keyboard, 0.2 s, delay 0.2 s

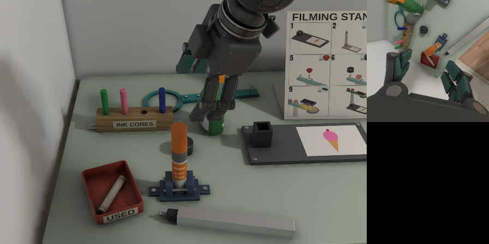R 26 395 580, -31 90 30, 22 37 -90, 80. Camera 663, 0 62 78, 100 0 0

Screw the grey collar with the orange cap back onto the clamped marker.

esc
